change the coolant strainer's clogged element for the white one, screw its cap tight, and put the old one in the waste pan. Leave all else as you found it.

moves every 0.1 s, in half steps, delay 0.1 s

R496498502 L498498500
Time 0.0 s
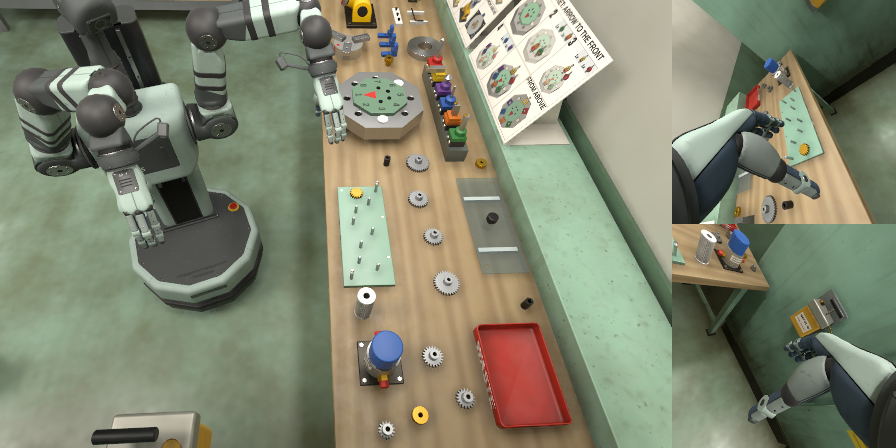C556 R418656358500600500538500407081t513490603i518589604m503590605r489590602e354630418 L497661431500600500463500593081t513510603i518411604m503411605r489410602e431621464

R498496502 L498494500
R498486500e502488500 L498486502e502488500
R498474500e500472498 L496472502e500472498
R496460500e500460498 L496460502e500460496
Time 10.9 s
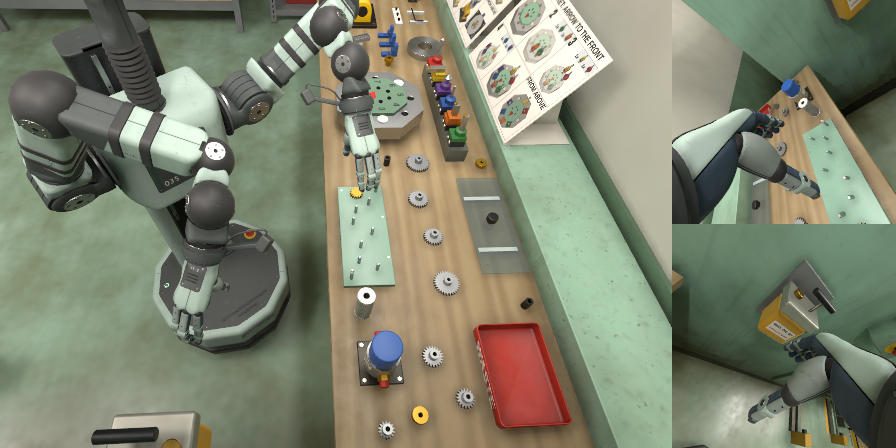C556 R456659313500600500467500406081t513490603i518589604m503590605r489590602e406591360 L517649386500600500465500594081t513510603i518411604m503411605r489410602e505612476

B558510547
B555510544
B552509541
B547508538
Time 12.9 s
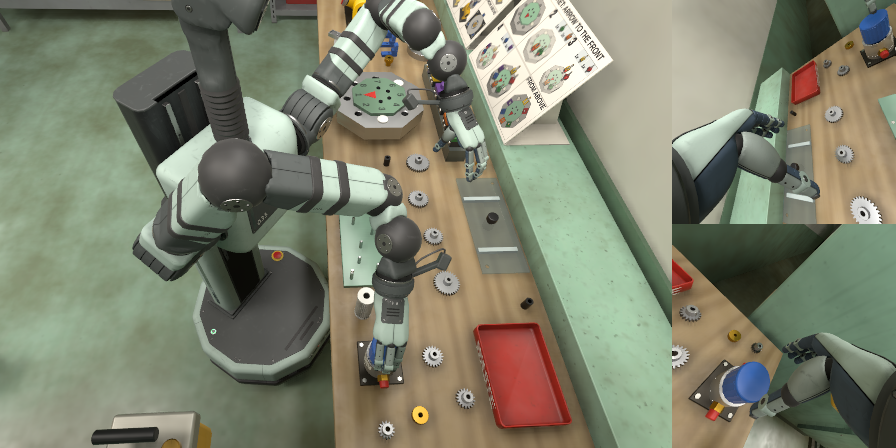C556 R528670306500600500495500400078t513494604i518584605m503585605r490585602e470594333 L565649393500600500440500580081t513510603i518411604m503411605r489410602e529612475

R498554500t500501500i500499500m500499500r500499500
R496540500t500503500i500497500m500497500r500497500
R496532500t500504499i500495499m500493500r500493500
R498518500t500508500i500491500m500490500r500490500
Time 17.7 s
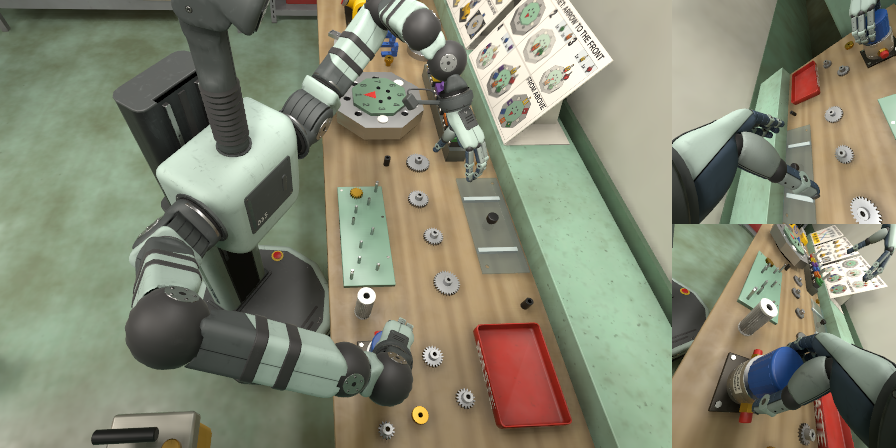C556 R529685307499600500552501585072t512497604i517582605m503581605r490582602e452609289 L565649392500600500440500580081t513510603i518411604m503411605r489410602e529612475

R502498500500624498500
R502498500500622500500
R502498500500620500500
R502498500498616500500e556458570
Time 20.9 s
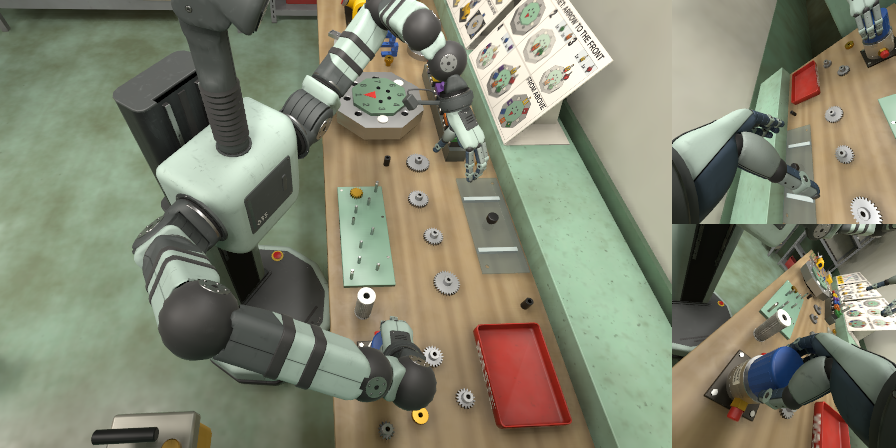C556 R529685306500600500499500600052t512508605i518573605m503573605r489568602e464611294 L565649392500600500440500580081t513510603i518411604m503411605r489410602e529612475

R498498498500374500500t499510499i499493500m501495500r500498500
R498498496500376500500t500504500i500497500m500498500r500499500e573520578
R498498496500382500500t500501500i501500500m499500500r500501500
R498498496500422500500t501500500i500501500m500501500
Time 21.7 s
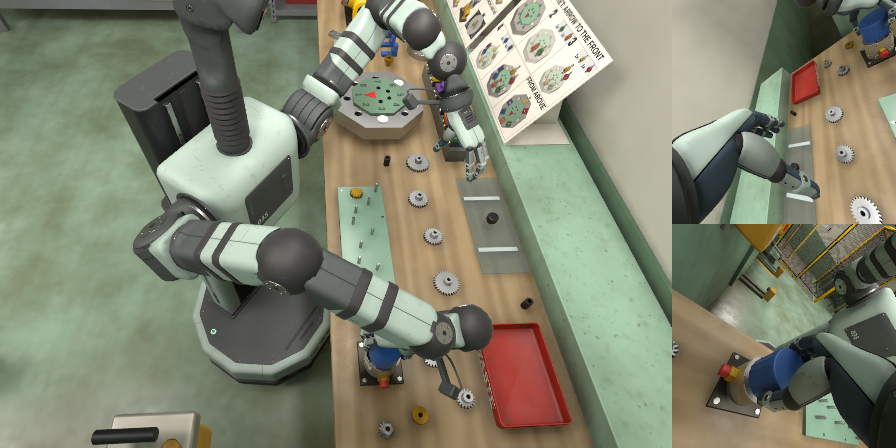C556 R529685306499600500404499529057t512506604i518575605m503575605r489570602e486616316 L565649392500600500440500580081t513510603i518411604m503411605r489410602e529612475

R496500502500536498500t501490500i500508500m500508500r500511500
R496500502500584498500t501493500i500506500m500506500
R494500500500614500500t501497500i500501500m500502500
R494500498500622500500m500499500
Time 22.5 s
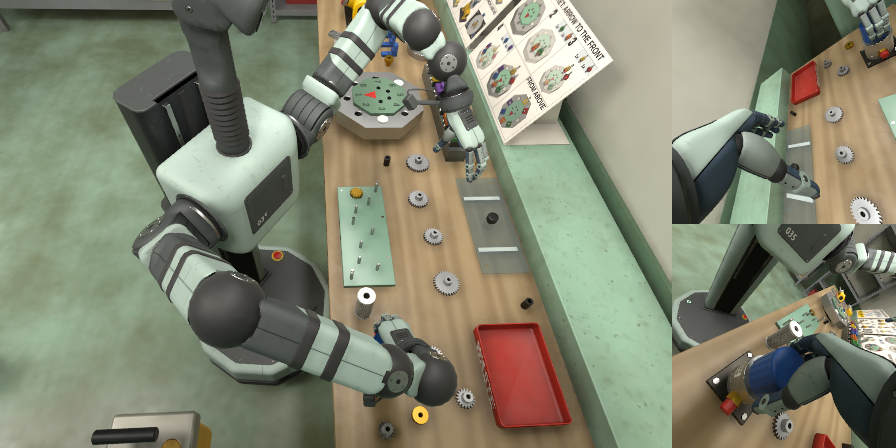C556 R528685306500600499490501600071t512497604i518581605m503581605r489581602e466611296 L565649392500600500440500580081t513510603i518411604m503411605r489410602e529612475

R500498502502622498500
R500498500500622500500
R502498502500622500500
R502498502500622498500e467476511
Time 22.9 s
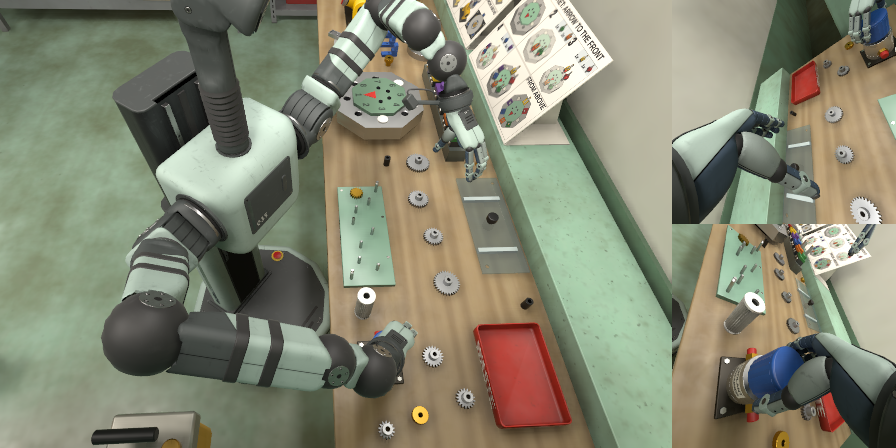C556 R529685307499600500563500578071t512497604i518581605m503581605r489581602e447608288 L565649392500600500440500580081t513510603i518411604m503411605r489410602e529612475

R502498500498622498500
R502498498498620498500e530458554
R502498500500618500500e560458571
R502498500500618500500
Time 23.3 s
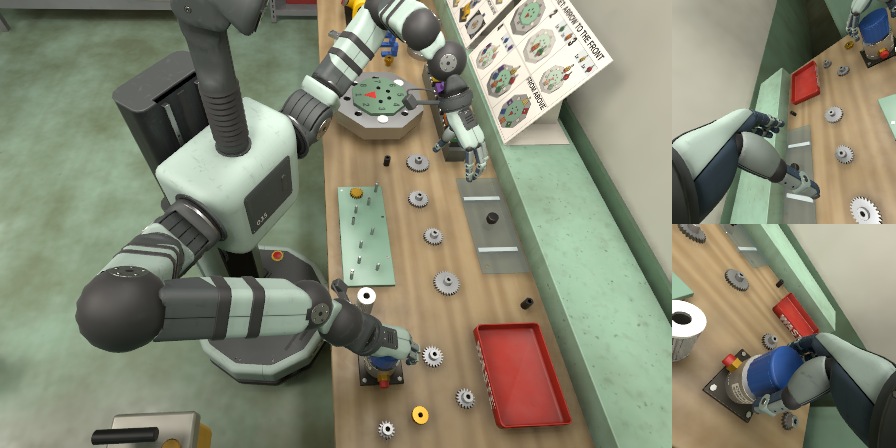C556 R529685307499600500599501490071t512497604i518581605m503581605r489581602e445601294 L565649392500600500440500580081t513510603i518411604m503411605r489410602e529612475

R502498498498618500500
R502498498498620498500
R502500500498624498500t500504500i500496500m500497500r500496500
R500500498500624500500t500507500i500493500m500493500r500493500
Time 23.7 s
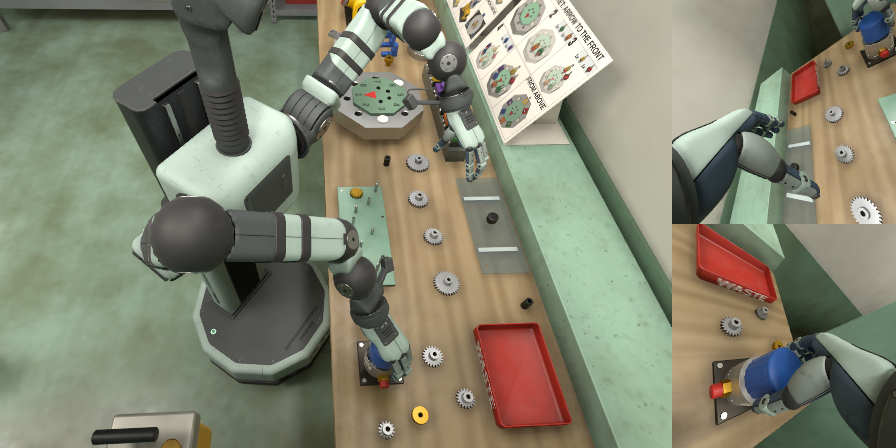C556 R529684306500600500558500418071t512497604i518581605m503581605r489581602e462595315 L566649393500600500440500580081t513510603i518411604m503411605r489410602e529612475

R498500502500598500500t500510500i500490500m500490500r500495500
R498500502500550500500t500499500i500495500m500495500r500495500
Rt501498500i500496500m500495500r500495500
Rt501510500i500496500m500499499r500494500
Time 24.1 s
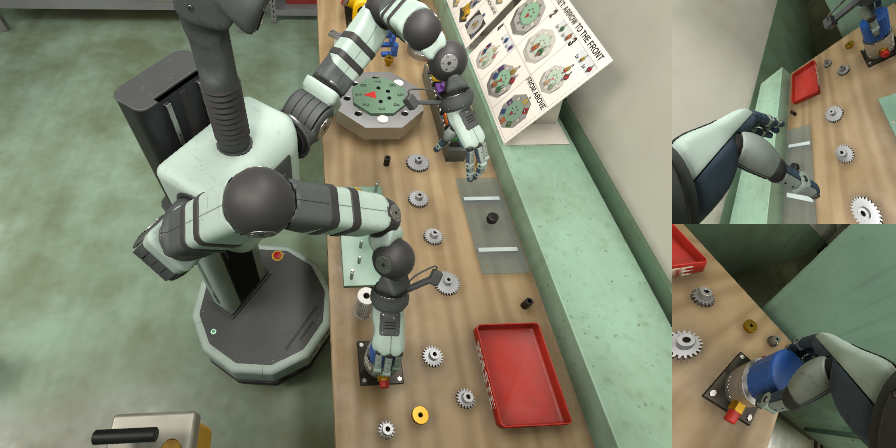C556 R530684306500600500495500400057t512503604i518572605m503573605r489575602e477600328 L566649393500600500440500580081t513510603i518411604m503411605r489410602e529612475

R496502500500500500500t502529497i499487499m500494499r500498500
Rt503544490i499479497m500490498r500497500
R498500498t503543489i499477496m500489498
R498500496500474500500t503536491i499478496m501488498r500497500
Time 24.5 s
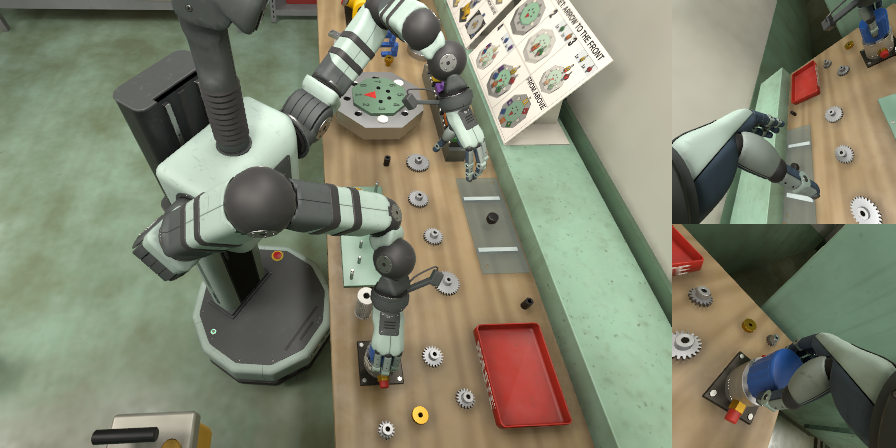C556 R530685307500600500495500400052t513506605i518570605m503571605r489570602e477600328 L565649393500600500440500580081t513510603i518411604m503411605r489410602e529612475

R498500496500426500500t502530494i499482497m501489498r500496500
R496500496502390500500t501524496i500486498m501493499
R496500498502376500500t500518498i500490499m501495499
R496500498500376500500t499514499i500493500m500497500
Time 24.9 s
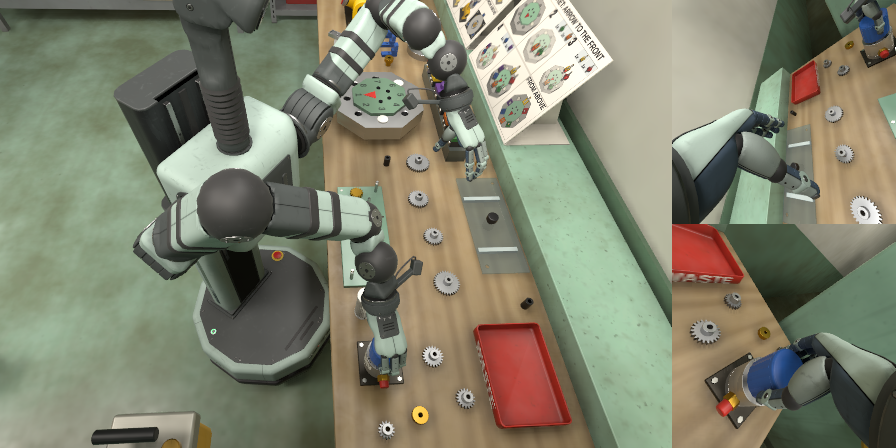C556 R530684307500600500538500408052t514506605i517570605m503570605r489566602e468595321 L565649393500600500440500580081t513510603i518411604m503411605r489410602e529612475

R496502500500378500500t497510500i500495500m500498500
R496502500500380500500t497507500i500497500m500499500
R496500500502380500500t496509500i500495500m501498500
R496500498502380500500t497514499i499491500m501496500
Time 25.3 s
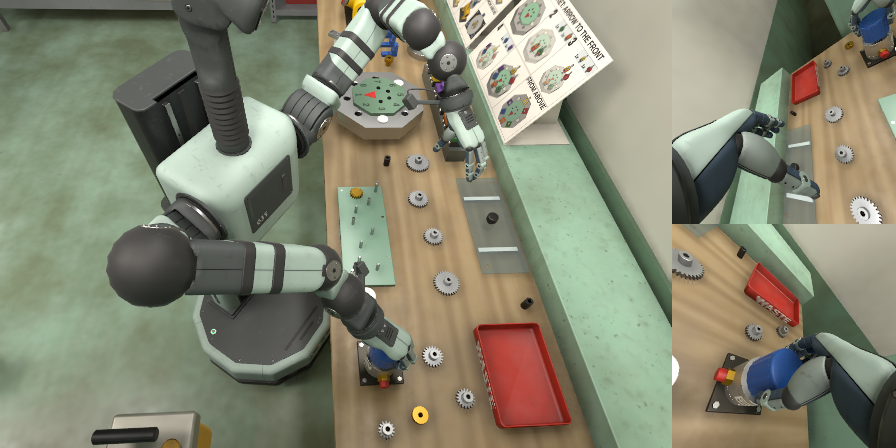C556 R529684307499600500595501470053t514505605i518571605m503571605r489565602e449597300 L565649393500600500440500580081t513510603i518411604m503411605r489410602e529612475

R496500498502376498500t498521498i499487499m500493499e483554441
R496502496500376498500t499524497i499486498m500492499
R496500496500376498500
R496500496500374500500t498521497
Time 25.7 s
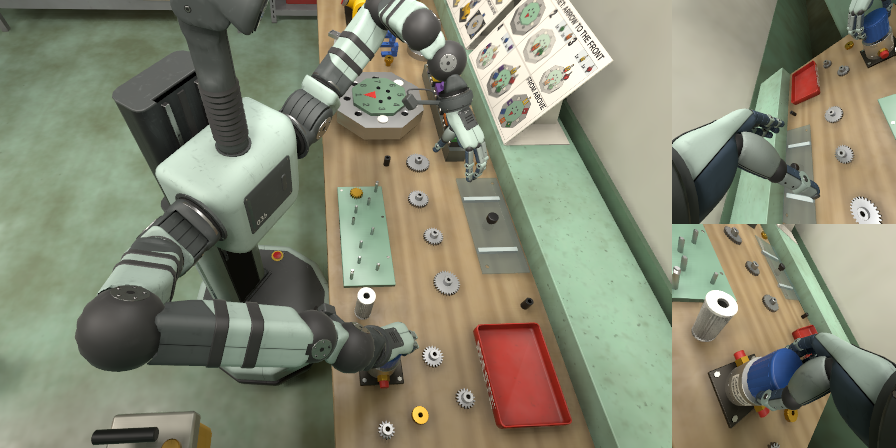C556 R529684307500600500585500553052t514506605i518570605m503571605r489565602e444607288 L565649392500600500440500580081t513510603i518411604m503411605r489410602e529612475

R498500494500374500500t498519498i499489499m501493499
R498500494500374500500t498516498i500490499m501494499r501497500
R498500496500374500500t497514499i500491500
R498500496500374500500t497513499
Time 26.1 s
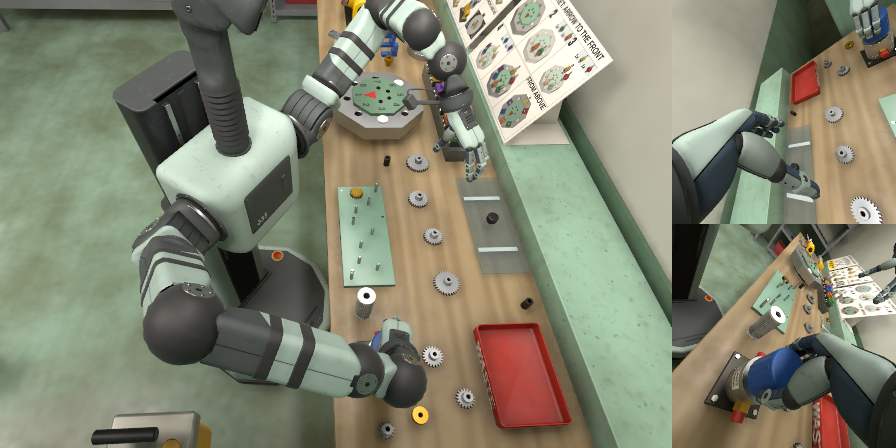C556 R528684307500600500512500599052t514507605i518571605m504572605r489566602e461611293 L565649392500600500440500580081t513510603i518411604m503411605r489410602e529612475

R498500496500376500500i499490499r500498500
R498498496500374500500t499508500i499494500m500496500r500499500
R500498496500374500500t500501500i500499500m500499500
R500498496500392500500t501500500i500501500m500501500r500501500e550508576
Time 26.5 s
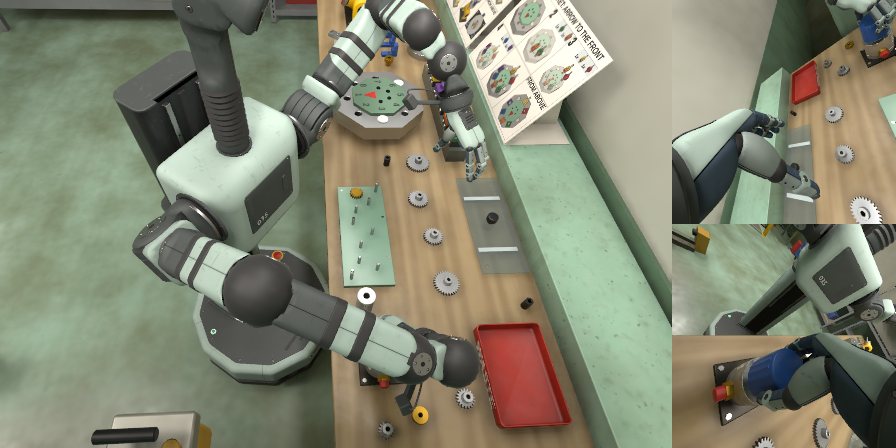C556 R528684306500600500430500572053t512506605i518571605m504572605r489565602e479615306 L565649393500600500440500580081t513510603i518411604m503411605r489410602e529612475

R498498496500438500500t501500500i500501500
Rt500499500i500501500m500501500r500501500
Ri500501500m500501500r500502500
R498500498t500496500i500504500m500504500r500505500
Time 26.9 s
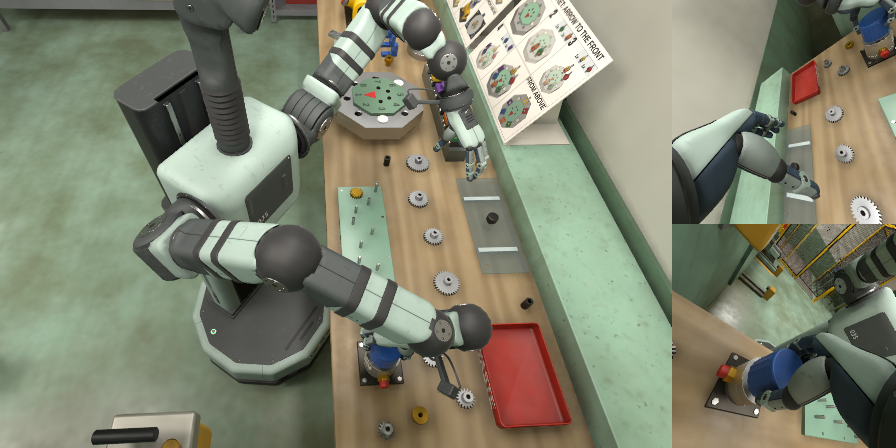C556 R529684306500600500404500529056t514505605i518573605m503573605r489567603e486615316 L566649393500600500440500580081t513510603i518411604m503411605r489410602e529612475

Rt500493500i500507500m500508500r501511499
R498500502498522500500i500507500r501516499
R496500502500568500500t499496500m500504500r501511499
R494500500500606498500i499502500r500505500
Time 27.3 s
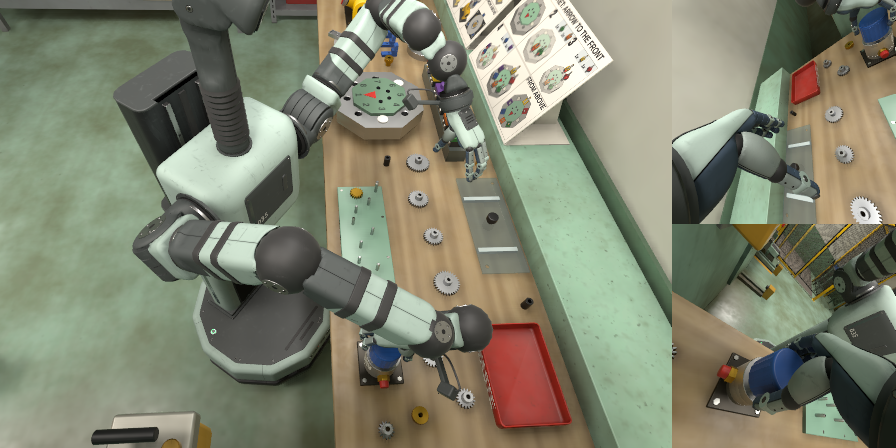C556 R529684306500600500405500531066t513500605i518578605m503579605r489574602e485616315 L565649392500600500440500580081t513510603i518411604m503411605r489410602e529612475

R494500498500622498500
R496498500502624500500r500499500
R496498504502622500500r500499500
R498498504500622498500
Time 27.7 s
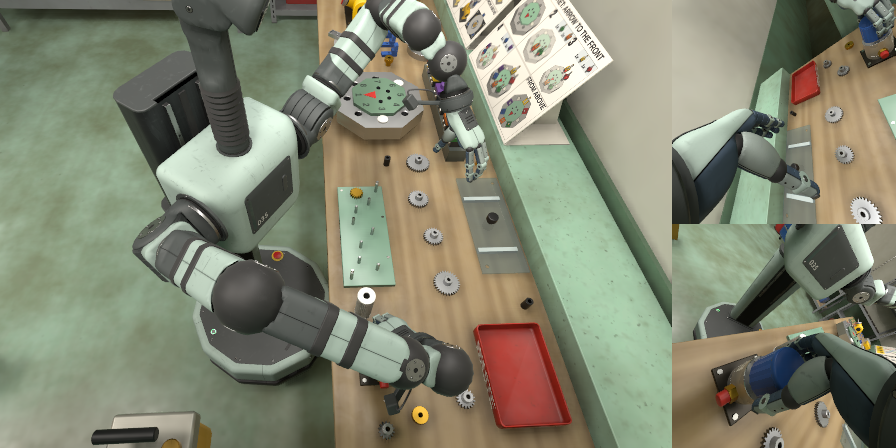C556 R528684306500600500462500593071t513497605i518581605m503581605r490582602e472613300 L565649392500600500440500580081t513510603i518411604m503411605r489410602e529612475

R498498504500622498500
R500498502500622498500e404492456
R500498500500622500500
R500500500500624500500
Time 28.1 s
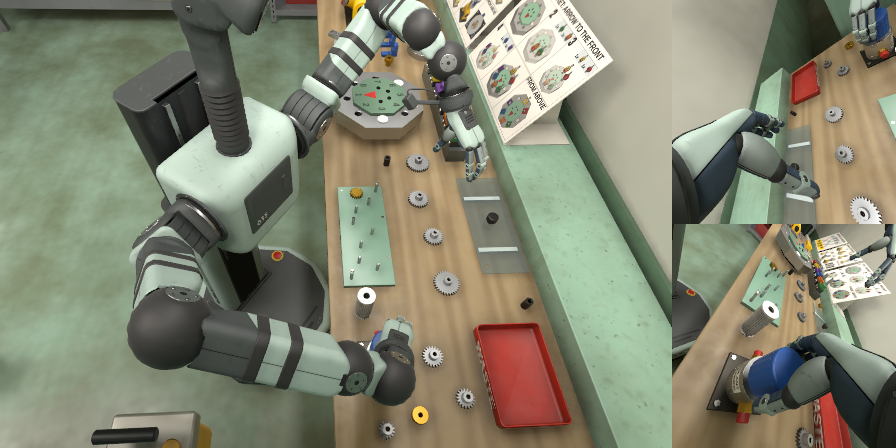C556 R528684307500600500548501588071t513497605i517581605m503581605r490582602e452609289 L565649392500600500440500580081t513510603i518411604m503411605r489410602e529612475

R502498502500622498500
R502498500500620498500
R502498500500620498500
R502498500498620500500e551456564
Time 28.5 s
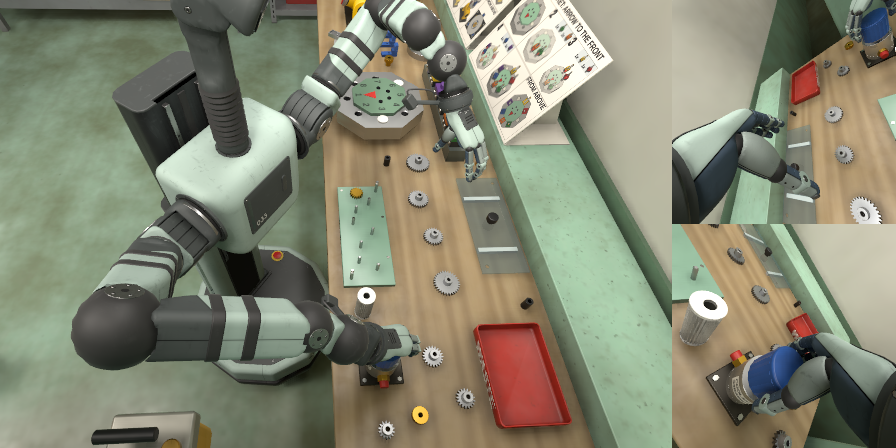C556 R529684307499600500598501518071t513497605i517581605m503581605r490582602e442604290 L565649392500600500440500580081t513510603i518411604m503411605r489410602e529612475

R502498500498618500500
R502498498500618498500
R502498498500620498500
R502498498500624500500t500502500i500498500m500498500r500497500
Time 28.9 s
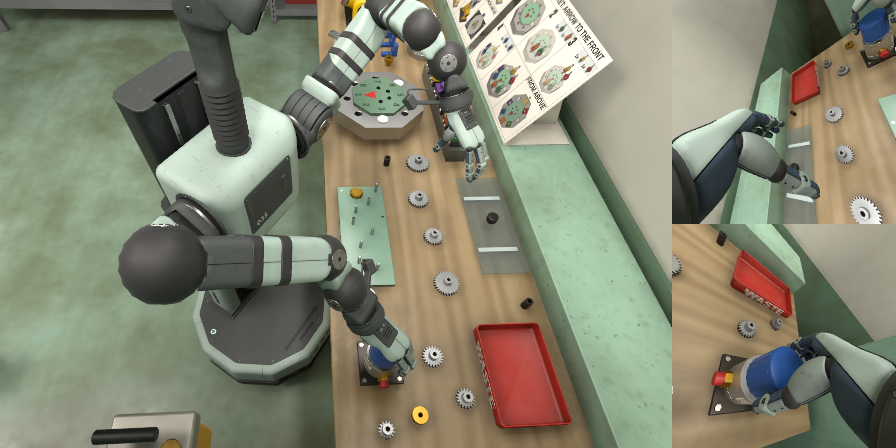C556 R529684307499600500585501447071t513497605i517581605m503581605r490582602e456596307 L565649392500600500440500580081t513510603i518411604m503411605r489410602e529612475

R500500498498624500500t500505500i500494500m500494500r500493500
R498500500498610500500t500509500i500491500m500491500r500494500e581532586
R498502502500566500500t500501500i500495500m500495500r500494500
Rt500497500i500495500m500495500r500495500
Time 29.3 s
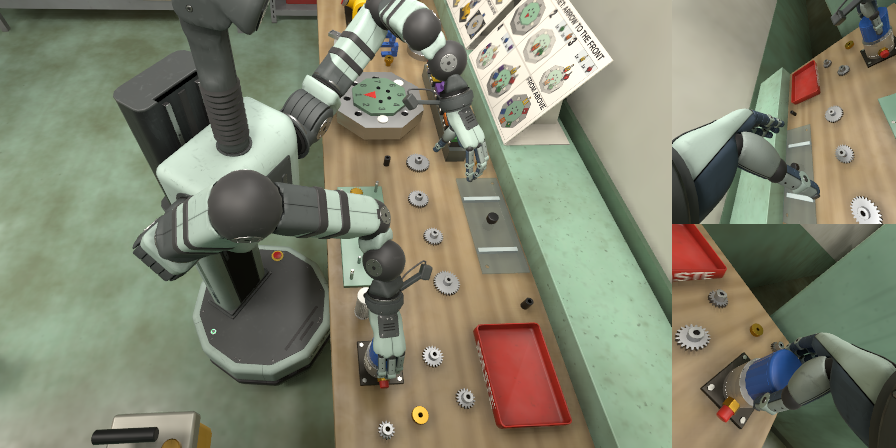C556 R529684306500600500505500400062t513501605i517576605m503576605r490576602e474599326 L566649393500600500440500580081t513510603i518411604m503411605r489410602e529612475

R496500498t501506500m500499500r500494500
Rt501523498i500489499m500494499r500497500
R498498500500492500500t500500499i500499500m500499500
R498498498500450500500t500508500i500495500m500497500r500498500
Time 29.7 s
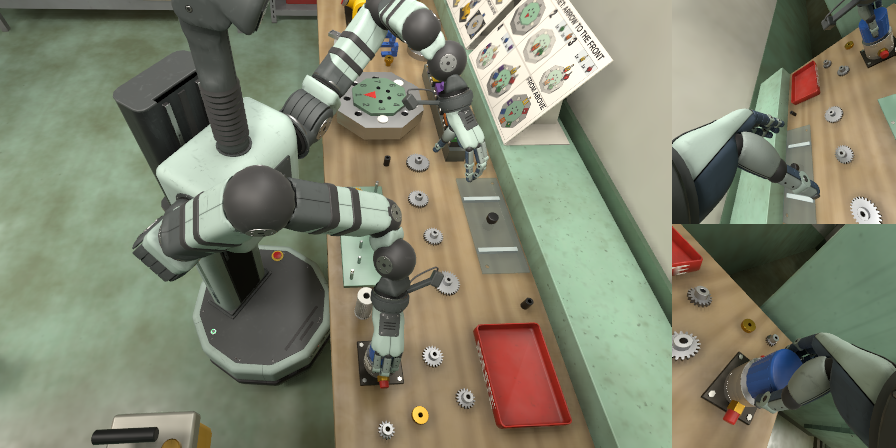C556 R529684306500600500494500400057t513503605i517571605m503572605r490571602e477600329 L565649392500600500440500580081t513510603i518411604m503411605r489410602e529612475

R498498498500404500500t501525498i500485499m500492499r500496500
R496498500502382500500t502541492i500477496m500488498
R494500500502378500500t501538492i500480496m500490498
R494500500500378500500t499535492i499479496m501489498r500497500
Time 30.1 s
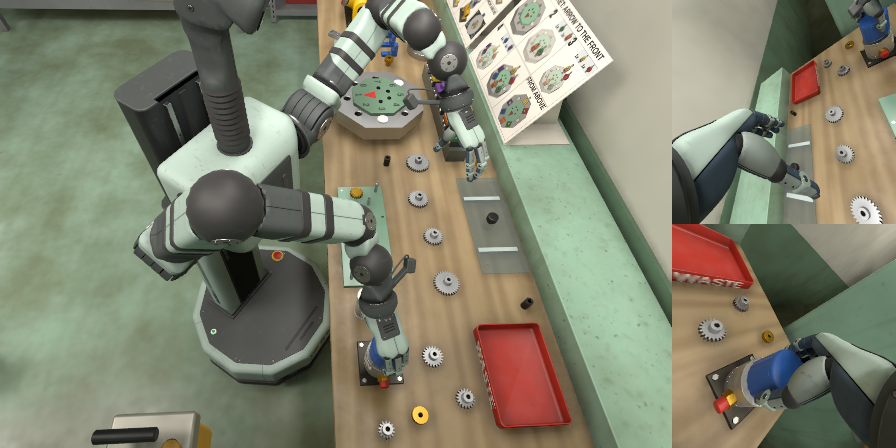C556 R530684307499600500548501412052t515505605i518569605m503570605r490567602e465594319 L565649393500600500440500580081t513510603i518411604m503411605r489410602e529612475

R496500498500380500500t498530494i499481497
R496500498502380500500t497525496i499484498m501490498
R494500498502380500500t496520498i499487499m500493499r500498500
R494500496502378500500t495513499i499491499m500495499
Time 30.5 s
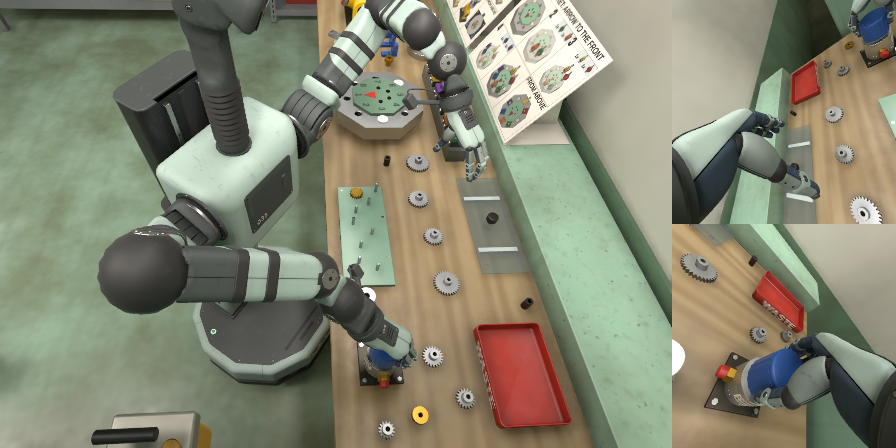C556 R529684307499600500598501480052t515506605i518570605m504570605r490565602e447598298 L565649393500600500440500580081t513510603i518411604m503411605r489410602e529612475

R496500496500376500500t495510499i499492499r500499500
R496500494500374498500t495509499
R496500494500376498500t495513499i500489499m501494499
R496500494500376500500t495515499
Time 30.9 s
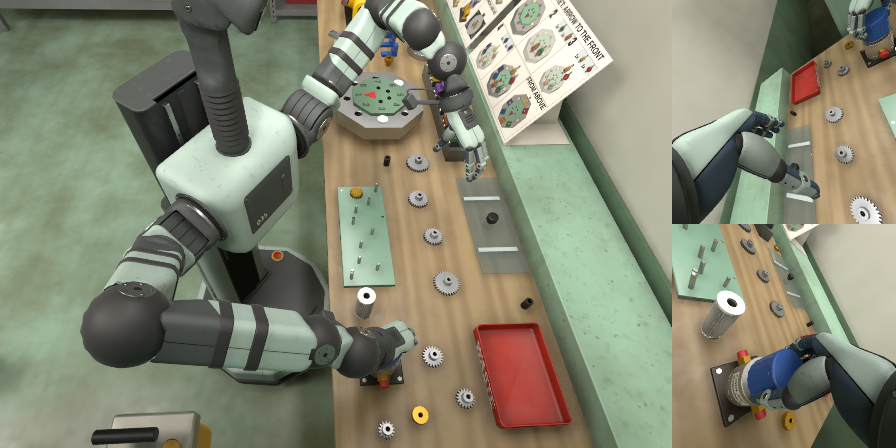C556 R529684308500600500578501563053t514505605i518571605m503571605r490565602e446606289 L565649393500600500440500580081t513510603i518411604m503411605r489410602e529612475

R497498492500376502500
R497498492500376500500t496514499
R500498494500374500500m500493499
R500498494500374500500
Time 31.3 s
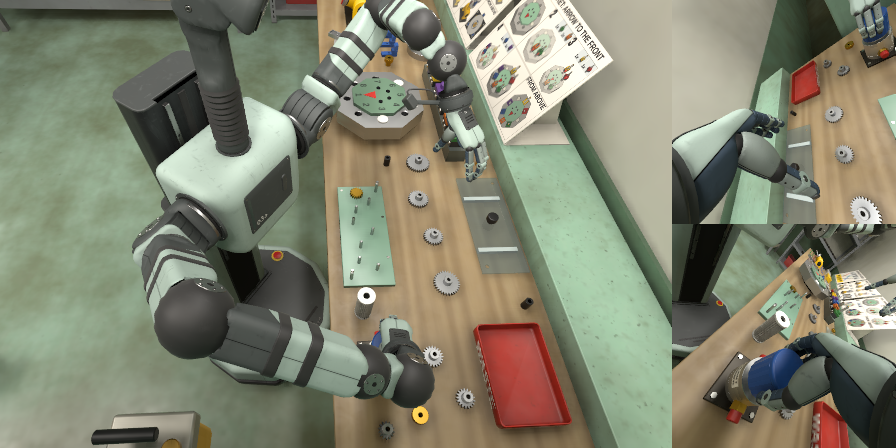C556 R528684307500600500500500600053t513506604i519571605m504571605r490566602e463611294 L565649393500600500440500580081t513510603i518411604m503411605r489410602e529612475

R502498494500374500500t498512500i499490500m500493500
R502498496498376500500t499505500i499496500m500497500r500499500e575520580
R502498496498378500500t501500500i501500500m501500500r501500500
R500498498498414500500t500499500i501500500m500500499r500501500
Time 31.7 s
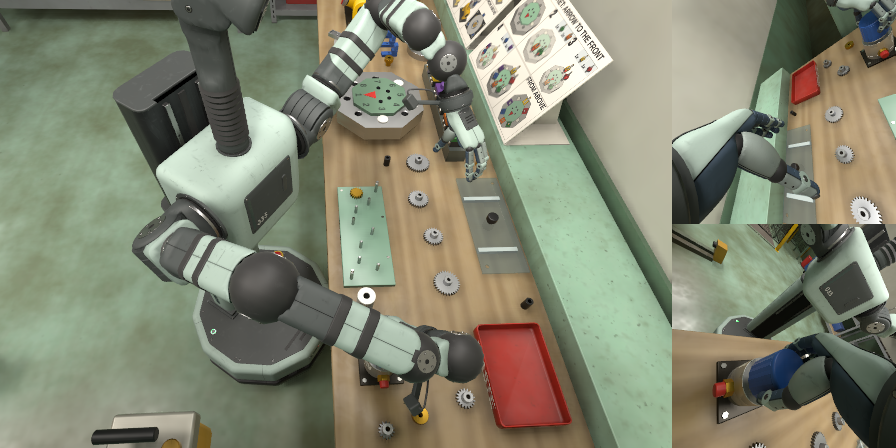C556 R528684306500600501430500571053t512506605i518571605m504572605r489566602e481615308 L565649392500600500440500580081t513510603i518411604m503411605r489410602e529612475

R500498498500462500500t500499500i500501500m500501500
R498498498500492500500t499499500m500501500r500502500
Rt500498500i500502500m500502500r500503500
Rt500494500i500507500m500506500r500507500
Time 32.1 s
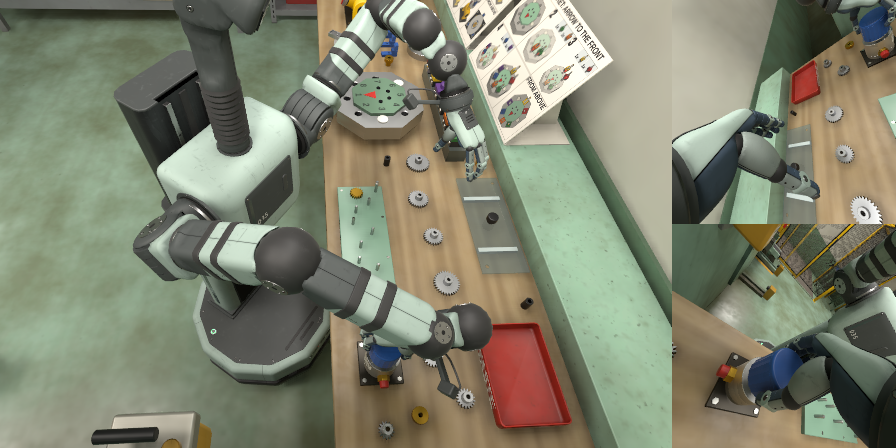C556 R529684306500600500405500530057t513504605i519573605m504574605r489568602e485616315 L566649393500600500440500580081t513510603i518411604m503411605r489410602e529612475

R498498500500508500500t500493500i499508500m500508500r500512500
R496500500500548500500m500506500r500511500
R494500500500594500500
R494500500500618500500
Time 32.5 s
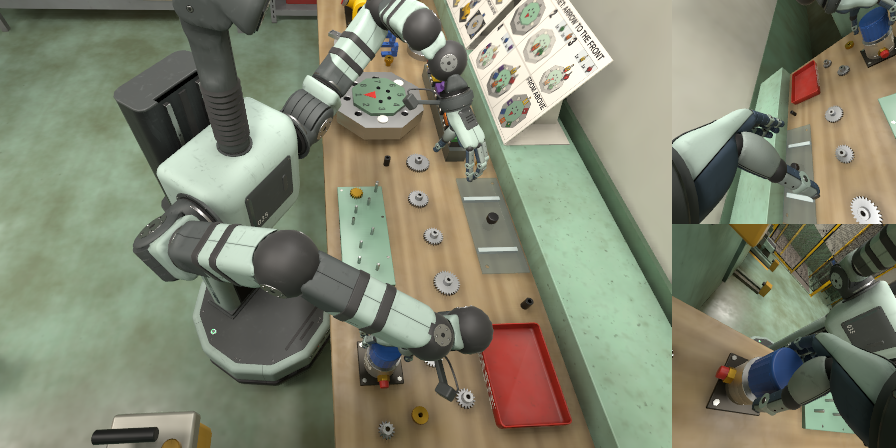C556 R529684306500600500409500542071t513498605i518581605m504581605r490579602e484616313 L566649393500600500440500580081t513510603i518411604m503411605r489410602e529612475

R496498500500622498500
R496498502500622498500t500501500
R498498504502622498500
R498498504502622500500
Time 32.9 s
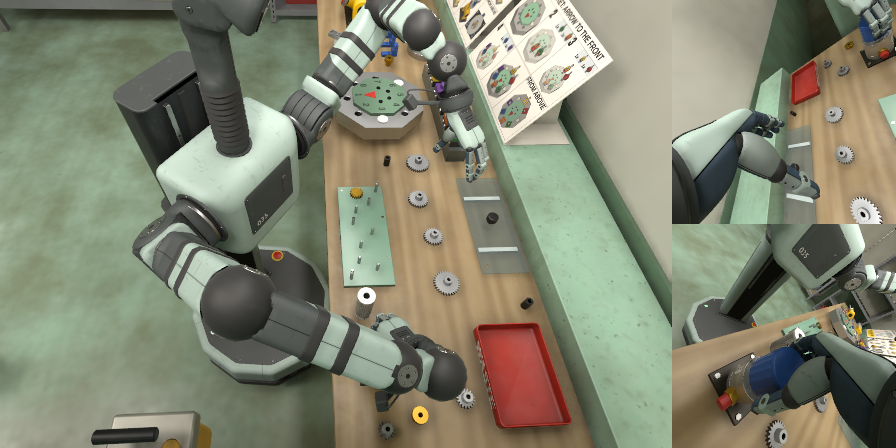C556 R528684306500600499475501597072t513497605i518581605m504581605r490581602e469612298 L565649392500600500440500580081t513510603i518411604m503411605r489410602e529612475

R498500502500622500500e404488452
R500500500500622498500
R500498500500622498500
R502498502500622500500
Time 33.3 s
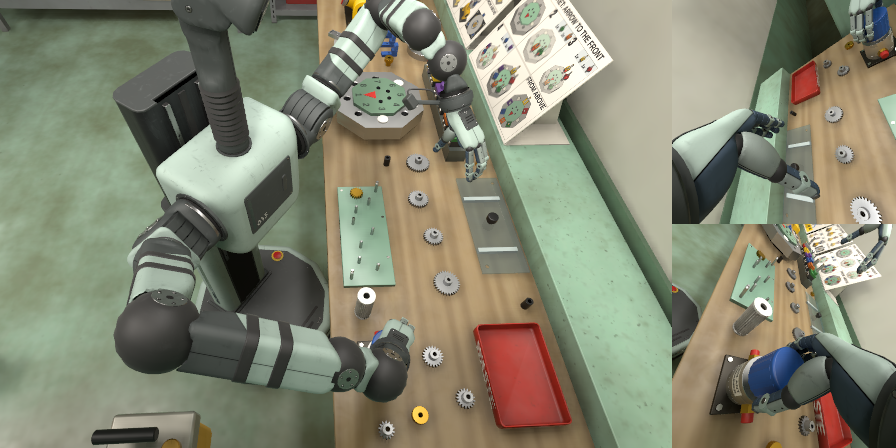C556 R528684307499600500559501580071t513498605i518581605m504581605r490581602e449609288 L565649392500600500440500580081t513510603i518411604m503411605r489410602e529612475

R502498502500624500500
R502498500498622498500
R502498498498618498500e537456561
R504498500500616498500e564466569
